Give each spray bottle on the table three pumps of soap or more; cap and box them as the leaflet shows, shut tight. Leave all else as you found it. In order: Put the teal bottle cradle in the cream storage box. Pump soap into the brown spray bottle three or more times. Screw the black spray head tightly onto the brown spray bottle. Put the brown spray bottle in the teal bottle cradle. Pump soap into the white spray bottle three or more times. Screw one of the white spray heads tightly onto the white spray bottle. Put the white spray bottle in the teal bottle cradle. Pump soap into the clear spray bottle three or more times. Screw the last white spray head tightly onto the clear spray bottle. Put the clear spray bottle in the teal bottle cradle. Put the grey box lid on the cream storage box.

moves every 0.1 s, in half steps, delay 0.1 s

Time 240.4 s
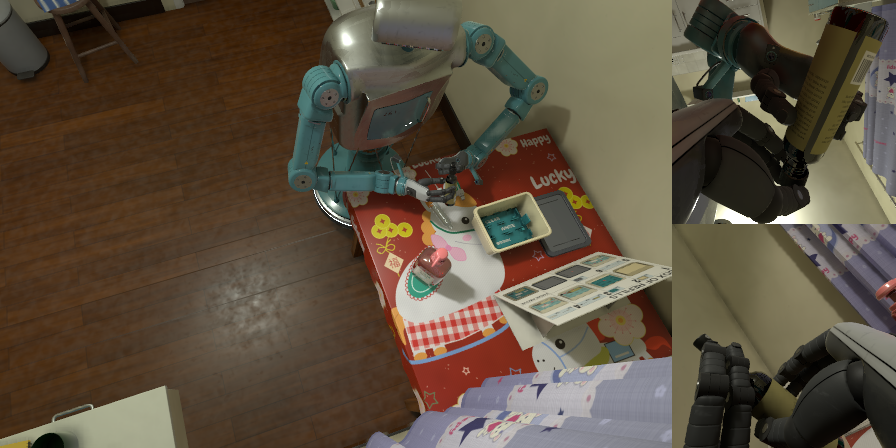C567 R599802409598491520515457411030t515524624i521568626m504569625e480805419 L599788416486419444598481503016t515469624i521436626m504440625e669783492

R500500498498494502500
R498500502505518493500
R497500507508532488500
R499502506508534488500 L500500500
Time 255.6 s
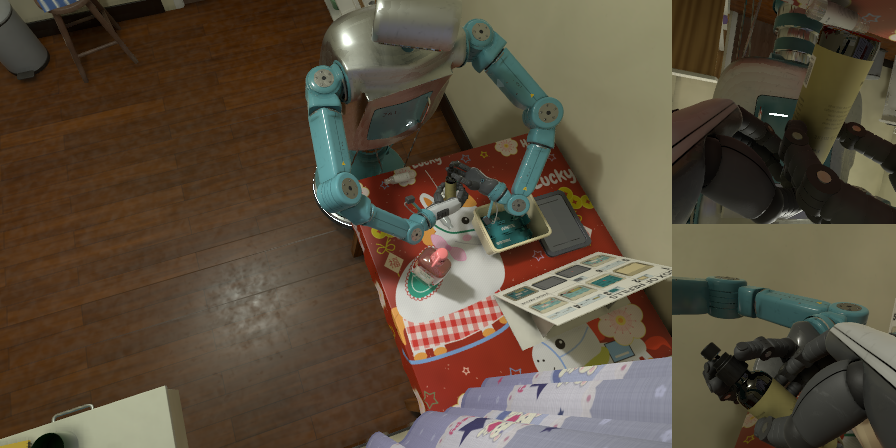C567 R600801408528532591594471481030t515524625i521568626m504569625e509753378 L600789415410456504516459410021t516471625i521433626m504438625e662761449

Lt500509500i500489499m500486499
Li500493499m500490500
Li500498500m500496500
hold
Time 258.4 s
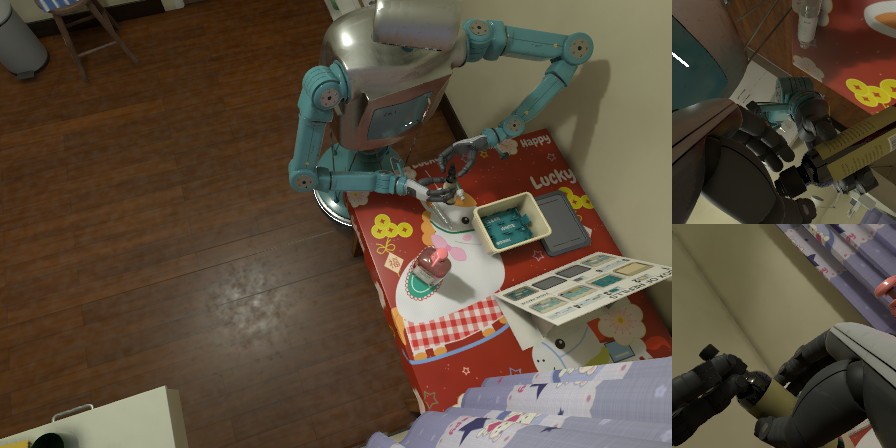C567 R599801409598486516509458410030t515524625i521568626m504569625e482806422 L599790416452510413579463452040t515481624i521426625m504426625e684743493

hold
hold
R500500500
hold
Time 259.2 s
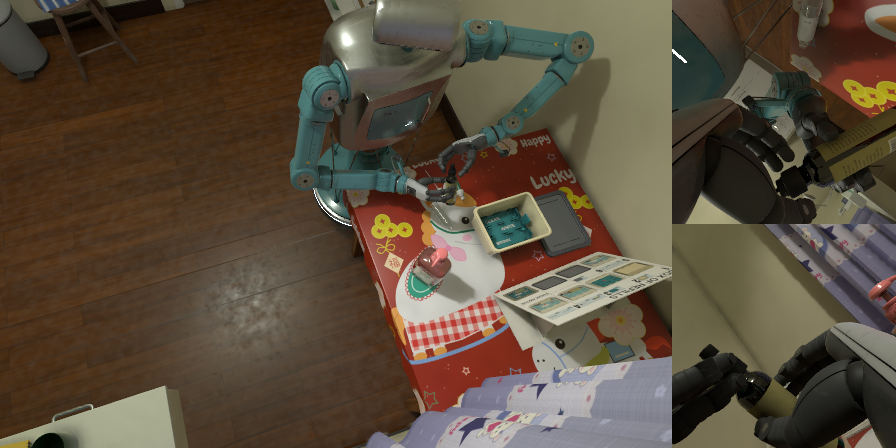C567 R599801409598485514507459409030t515524625i521568626m504569625e482807423 L599790416453511412580463453040t515481624i521426625m504426625e684742494

hold
hold
hold
L500502500499502504500t500498500i500502500m500503500
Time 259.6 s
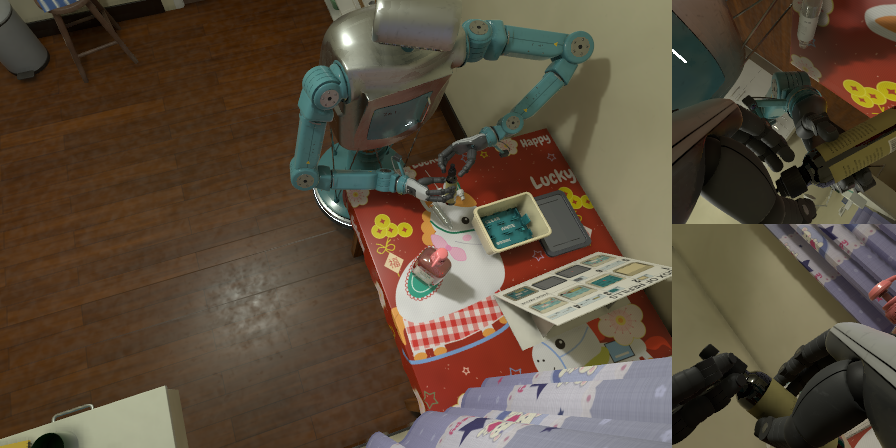C567 R599801409598485514507459409030t515524625i521568626m504569625e482807423 L599790416453511412580463453040t515481624i521426625m504426625e684742494

L502502500495502507500t500495500i500504500m500505500
Li500504500m500505500
Lt500496500i500504500m500505500
Lt500496500i500504500m500505500
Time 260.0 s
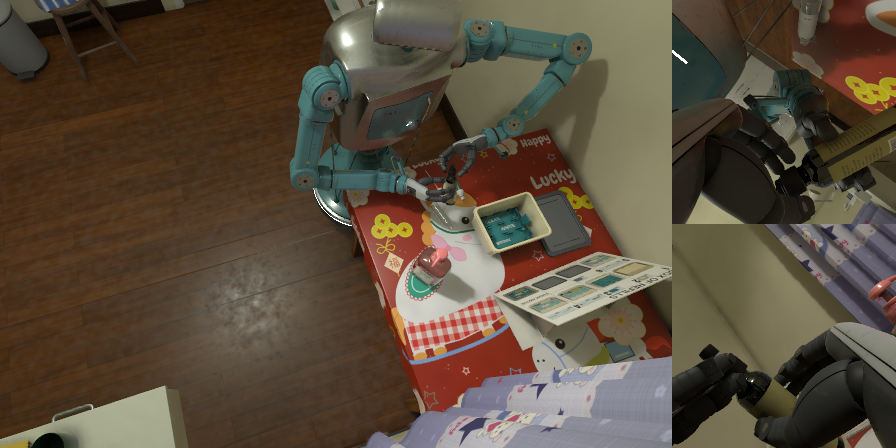C567 R599801409598485514507459409030t515524625i521568626m504569625e482807423 L600790416452508413581465453033t516477624i521429625m504430625e684745495

Li500504500m500505500
Lt499496500i500504500m500505500
Lt499496500i500504500m500505500
Lt500496500i500504500m500505500
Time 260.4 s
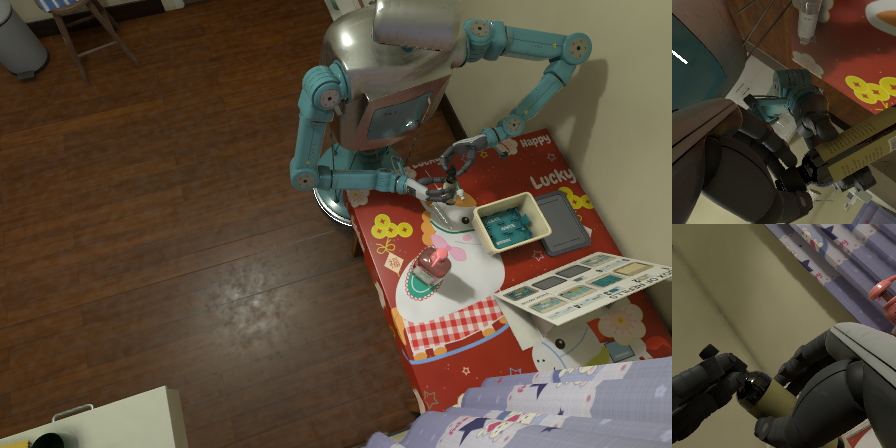C567 R599801409598485514507459409030t515524625i521568626m504569625e482807423 L600790416452508413581465453024t515474624i521434625m504435625e684745495

Lt500501500i500504500m500500499
Lt500499500i500501500m500501499
R500500500498498500500t503521494i499484495 L500500500500504500500t500493498i500503499m500503499
R500500498497490505500 L502498498503516495500t501486497i500506498m500505499
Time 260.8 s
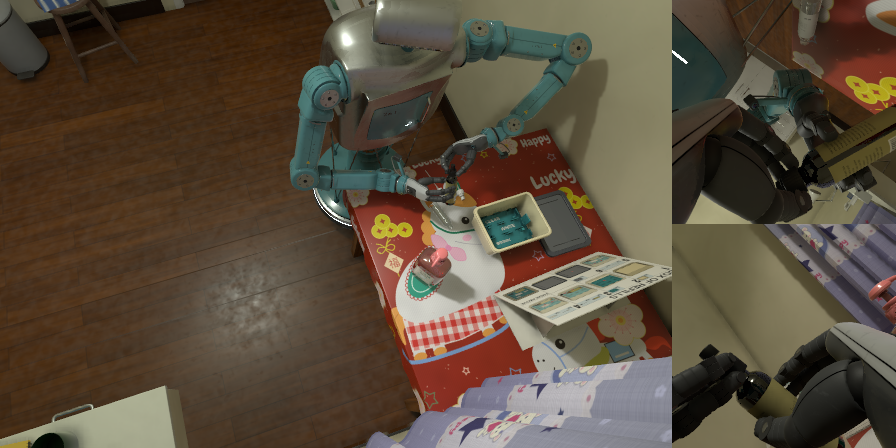C567 R599801409598485514507459409030t515524625i521568626m504569625e482807423 L600790416452508413581465453022t515474625i521437626m504437625e684745495

R499498496496482509500 L505498497506528489500t501482495i500509497m500506498
R501498494496476509500 L507498494507534484500t501484495
R501498494494474510500 L507498494509534484500i499510497m500507498
R501498496494474510500 L505498495509534484500t501485496
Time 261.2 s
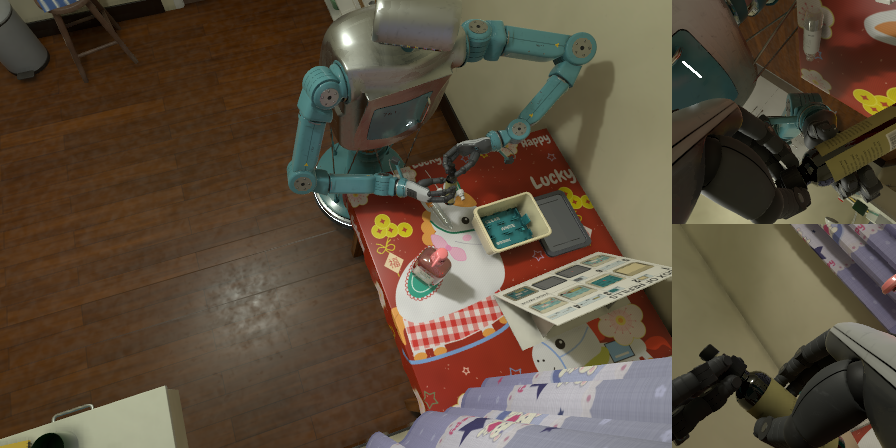C567 R599801409596490525519457412030t516524625i520568626m504569625e480804417 L600790416439514422569462439018t515470624i522437625m504438625e684739489

R501496496494476511500 L505498495507534484500
R501496496494476511500 L505498493507534486500m501507497e483466438
R501496496494474510500 L503498493509536486500
R503498495496474509500 L502498491509536484500
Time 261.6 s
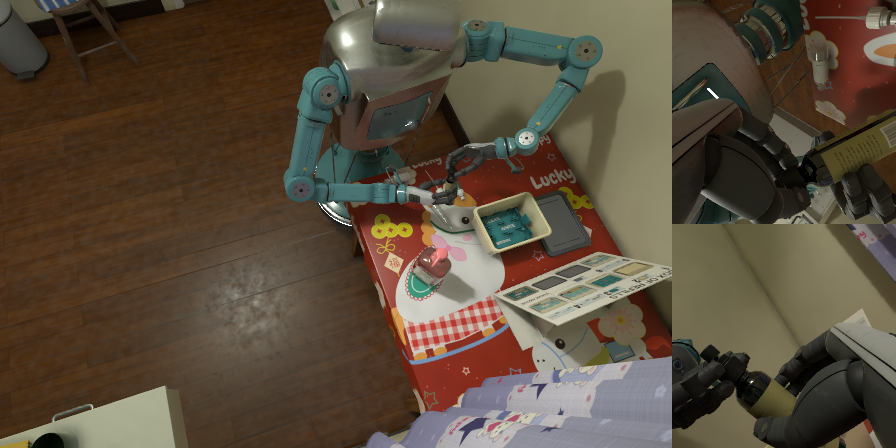C567 R599801409591499542537456419029t516524625i520568626m504568625e479797406 L600790416423525441547459422018t515471624i521437625m503438626e681732477

R503498495496476511500 L502498491507534484500
R501496496494476511500 L503496493507534486500
R501496496494474510500 L501496494507534486500
R503498497494474510500 L500498492507534484500
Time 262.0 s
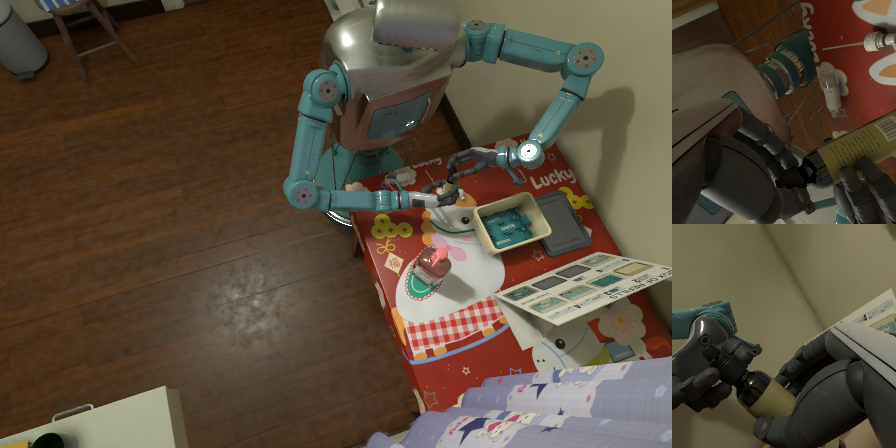C567 R599801409581507558554457428029t516524625i520568626m504568625e481787395 L600789415414537464521460411018t515471624i521437625m504438626e676727465

R503498497494476511500 L500498492507534484500
R503496497494476511500 L500498492507536486500
R503496497494474510500 L498498492507536486500
R503496497494474510500 L498498492509534484500
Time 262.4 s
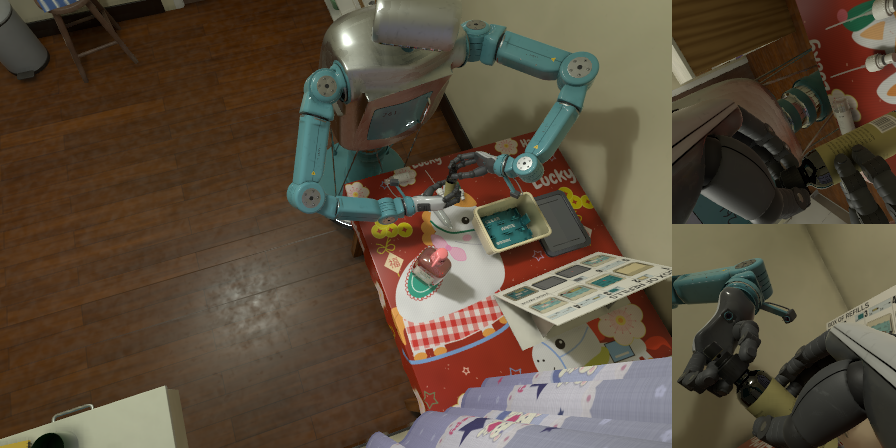C567 R600801409569515571569459441029t517524625i520568626m504568625e486776386 L600789415413547488493464407018t515471624i521437625m504438626e668724453

R503498497494476510500t500521494m501496499 L499498494507534484500
R503498497494476510500 L499498494507534486500e447486452
R503498497494474511500 L496500493507534486500
R503496497494474511500 L496498493507534484500
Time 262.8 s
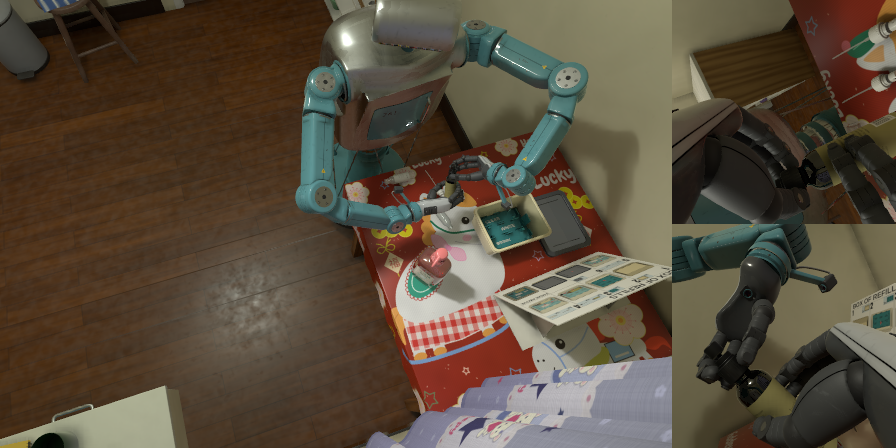C567 R600801408554523581582462456029t517524625i520568626m504568625e494765380 L600789414418556513466472410018t515471624i521437625m504438626e658722442

R504498499494476510500 L497500495507532486500
R502498500495486505500 L499500496504520491500
L500500498501508496500
hold
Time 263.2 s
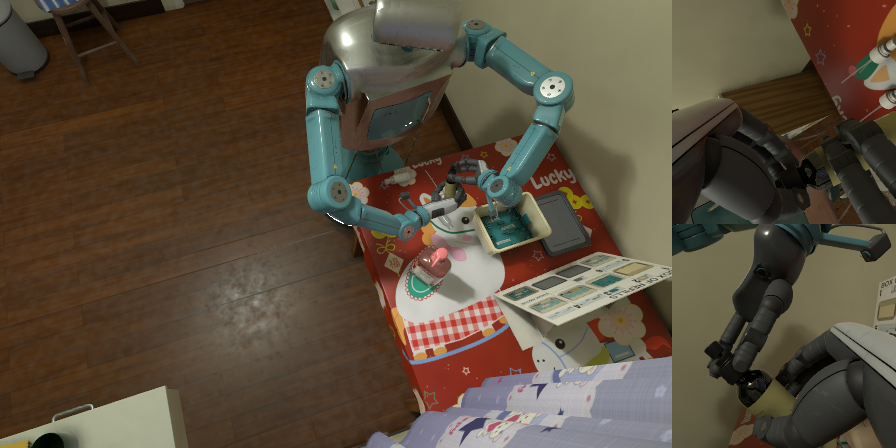C567 R600801408539529587590467471029t517524625i520568626m504568625e503757378 L600789414428562532446479419019t514471624i521438625m504438626e648721435

R500500500500500500500
R500500500t499521494
hold
hold
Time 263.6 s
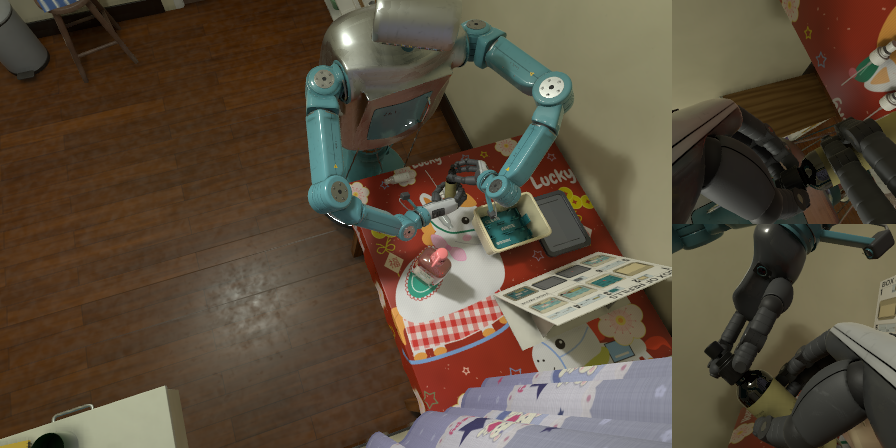C567 R600801408539529587590467471029t516524625i520568626m504569625e503757378 L600789414429563532445480419018t514471624i521438625m504438626e648721435

hold
hold
hold
hold
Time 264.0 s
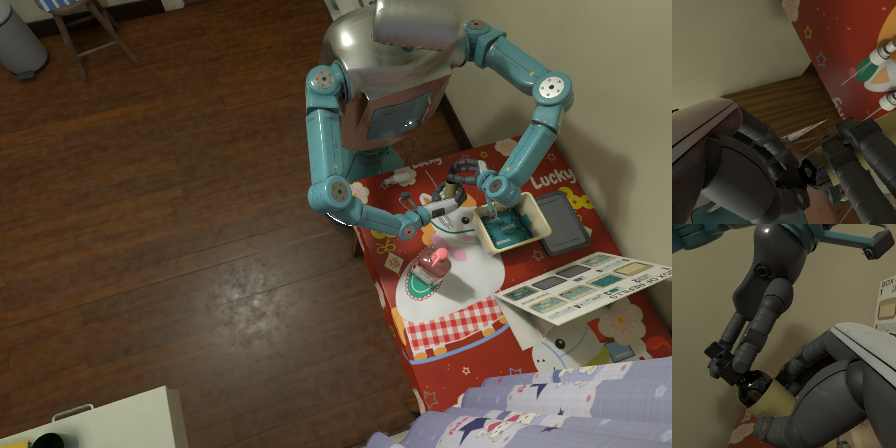C567 R600801408539529587590467471029t516524625i520568626m504569625e503757378 L600789414429563532445480419019t514471624i521438625m504438626e648721435

hold
hold
Lt501492498i500504499m500504499
Lt499500500i500501500m500501500
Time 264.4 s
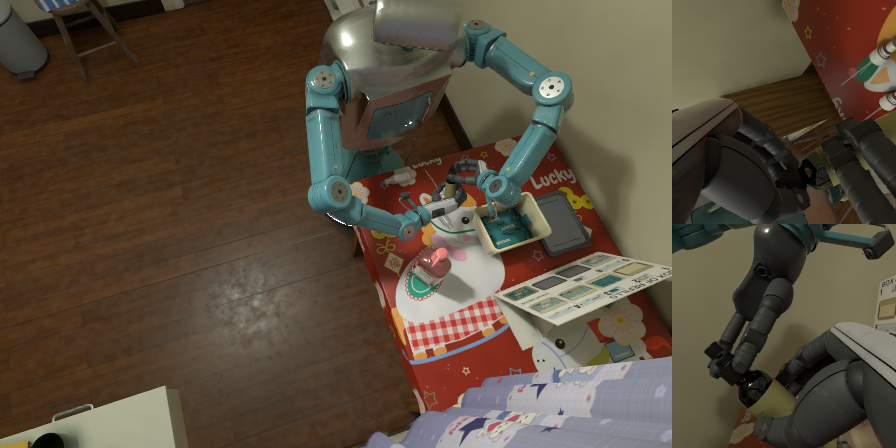C567 R600801408539529587590467471029t516524625i520568626m504569625e503757378 L600789414429563532445480419019t514471624i521438625m504438626e648721435

Lt500501500i500499500m500499500
Lt500501500i500498500m500498500
Lt500501500i500497500m500497500
Lt500502500i500497500m500497500
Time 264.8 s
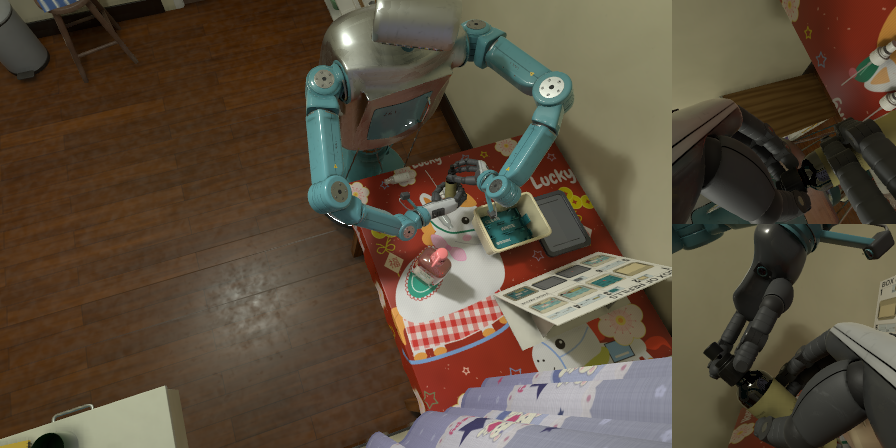C567 R600801408539529587590467471029t515524625i520568626m504569625e503757378 L600789414429563532445480419022t514473625i521436625m504436626e648721435

Lt501508500i500492500m500491499
Lt501508500i500492500m500491499
Lt501505500i500493500
hold
